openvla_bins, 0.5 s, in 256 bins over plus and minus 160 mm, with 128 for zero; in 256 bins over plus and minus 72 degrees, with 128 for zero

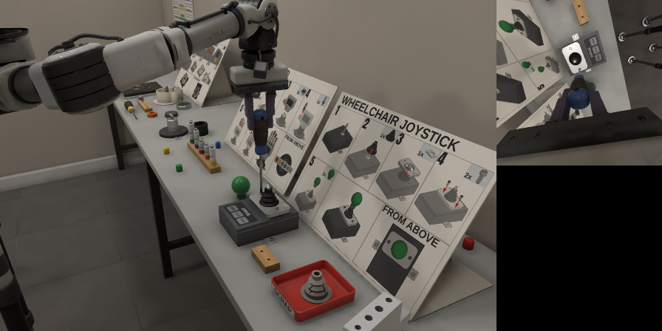R 25 -91 903, 4 90 43, -97 14 -22, 31. Base. Camera 541, -4 -90 -43

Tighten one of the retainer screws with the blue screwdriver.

126 128 128 132 219 172 52 128 128 128
